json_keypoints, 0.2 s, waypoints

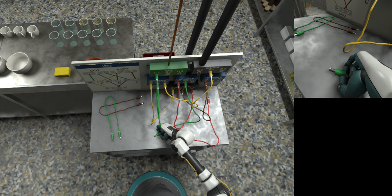R 428 -281 836, 7 47 -88, 99 -14 0, 2, tips 18 35 105, 19 58 107, 7 45 64, -10 42 57, -22 41 52. Base. Camera 301 -110 2003, 30 -20 -93, -56 -83 -1
{"arm": {"points": [419.3, -336.4, 941.6, 417.1, -279.0, 835.7, 438.7, -282.1, 835.8], "thumb": [17.8, 34.6, 105.4], "index": [18.7, 58.2, 107.2], "middle": [6.6, 44.7, 63.5], "ring": [-10.2, 41.5, 56.9], "little": [-21.6, 40.9, 51.6]}, "base": [0.0, 0.0, 0.000]}

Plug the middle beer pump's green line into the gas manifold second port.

{"arm": {"points": [401.9, -340.8, 955.0, 401.3, -283.9, 848.8, 420.9, -287.6, 848.6], "thumb": [20.3, 55.9, 92.2], "index": [22.5, 36.9, 93.5], "middle": [6.6, 45.2, 63.0], "ring": [-10.4, 41.8, 56.7], "little": [-21.6, 41.9, 50.6]}, "base": [0.1, -0.1, 0.000]}
